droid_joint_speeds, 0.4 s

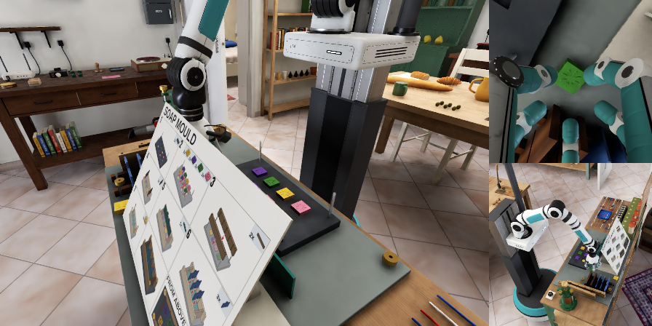R joints -11 56 94 0 30 33, 604 109 73, 0 0 -100, 92 -38 0, 52, tips 0 -34 147, 32 -11 147, 20 27 146, -20 27 147, -32 -11 147. Torso joints 781. Base. Camera 782 674 441, -43 -74 -52, -86 50 0

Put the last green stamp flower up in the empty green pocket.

[0.00, 0.02, -0.01, -0.02, 0.00, 0.01, 0.67, 0.000, 0.000, 0.000, 0.000, 0.000, 0.000, 0.000, 0.000, 0.000, 0.000, 0.000, 0.000, 0.000, 0.000, 0.000, 0.000, 0.000, 0.000, 0.000]
